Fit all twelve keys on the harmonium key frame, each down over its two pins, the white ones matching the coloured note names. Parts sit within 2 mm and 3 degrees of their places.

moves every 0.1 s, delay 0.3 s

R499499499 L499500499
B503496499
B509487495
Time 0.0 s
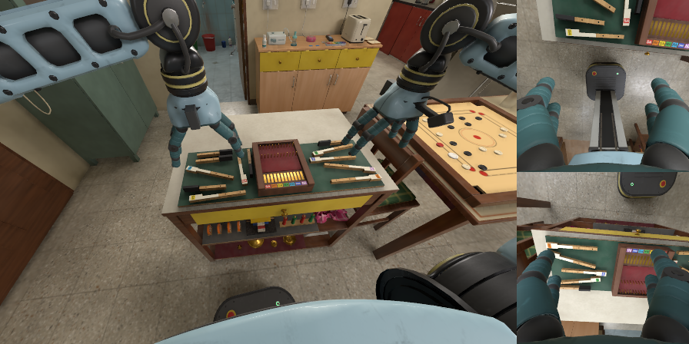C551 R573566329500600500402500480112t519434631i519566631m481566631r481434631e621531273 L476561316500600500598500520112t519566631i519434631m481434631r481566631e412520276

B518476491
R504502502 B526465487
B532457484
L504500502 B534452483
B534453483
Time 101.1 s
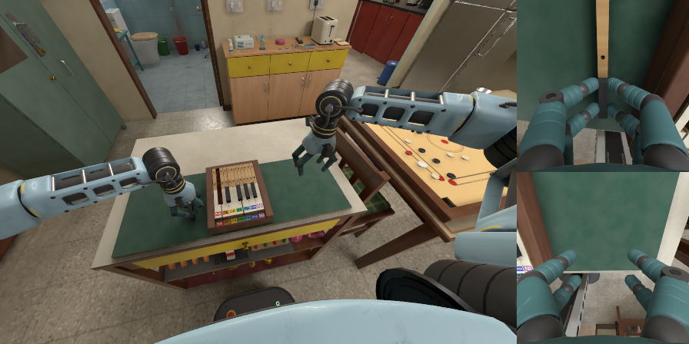C551 R545600339500600499598500521059t518462631i519538631m481538631r481462631e607537295 L446627317500600500593500536008t519512631i519488631m481488631r481512630e392554266

L553474519503510501500
L550490518503509501500t500495498i500508497m500508497r500492497e539494532
L538501513502507500500t500494498i500509496m500509496r500491496
L523503508i500510496m500510496r500490496
L511502503
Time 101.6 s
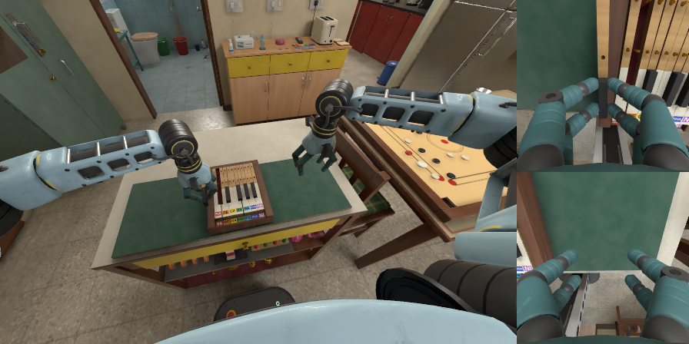C551 R545600339500600500598500521059t518462631i519538631m481538631r481462631e607537295 L464613324499600503597500525008t519512630i519488630m481488631r481512630e403549277

L504501500501501500500
L500500499
hold
hold
hold
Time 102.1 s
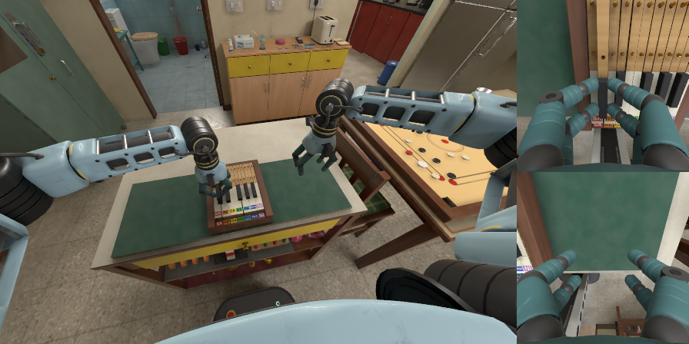C551 R545600339500600500598500521059t518462631i519538631m481538631r481462631e607537295 L470613326499600504598500521008t519512630i519488630m481488631r481512630e408549281

L499500499
L499501499
L499503499
L499504500i500509497m500509496r500491497
L499505500
L499505499
L500505499
L500506499t500495498
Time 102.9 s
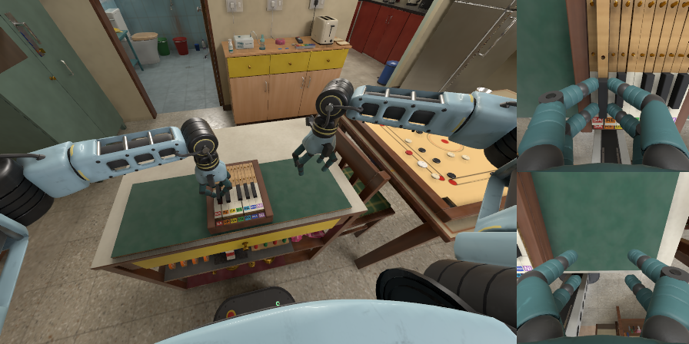C551 R545600339500600500598500521059t518462631i519538631m481538631r481462631e607537295 L470614327499600504598500521008t519512630i519488630m481488631r481512630e408550281

L499506500498501499500i500508497m500508497r500492497
L499504500496501499500
hold
L500501499498500499500
L500500499
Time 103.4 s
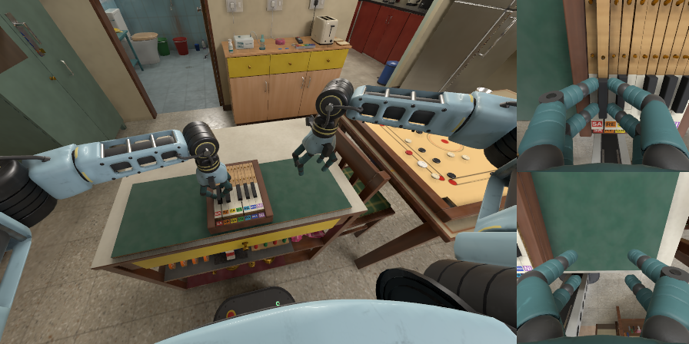C551 R545600339500600500598500521059t518462631i519538631m481538631r481462631e607537295 L470617327499600503598500521008t519512630i519488631m481488631r481512630e409551281

hold
hold
Lt500498499i500504498m500504498r500496498
Lt500501500i500501500m500501500r500501500
Lt500502500i500498500m500498500r500502500
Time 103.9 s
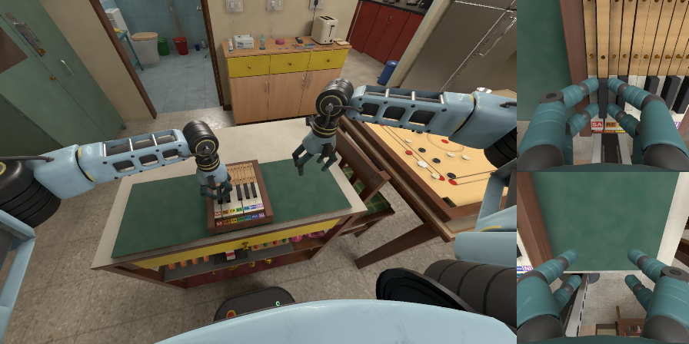C551 R545600339500600499598500521059t518462631i519538631m481538631r481462631e607537295 L470617327500600500598500520008t519512630i519488631m481488631r481512630e409551281

Lt500504500i500496500m500496500r500504500
Lt500505500i500494500m500493500r500505500
Lt500505500r500505500
Li500496500
hold
L499499499
